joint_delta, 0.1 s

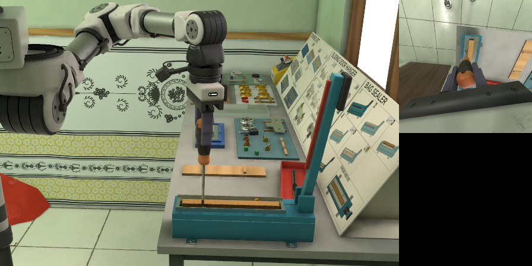R joints -66 105 72 131 66 93 111, 572 -22 1060, -1 0 -100, -1 100 0, 31. Torso joints 663. Base. Camera 311 -921 1423, 25 90 -36, 96 -27 1

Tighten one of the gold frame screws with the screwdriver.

R486546517501480454208491 B500500500
